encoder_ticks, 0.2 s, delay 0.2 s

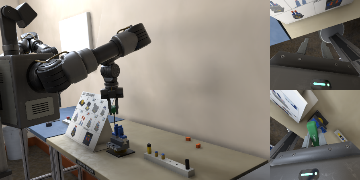R joints 112 22 -110 117 -71 13 141, 461 -155 204, 1 0 -100, 68 -73 0, 21. L joints 120 27 -110 139 -66 13 155, 370 183 227, 0 0 -100, -71 -70 0, 44. Torso joints 765. Base. Camera -523 -1140 500, 76 64 -14, 64 -77 -7
3320,2304,800,3384,1239,2190,3651,21,3409,2356,797,3632,1292,2196,3812,44,765,0,0,2048

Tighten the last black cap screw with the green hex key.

3400,2303,779,3387,1262,2260,3603,0,3412,2356,798,3632,1292,2199,3813,44,764,0,0,2048
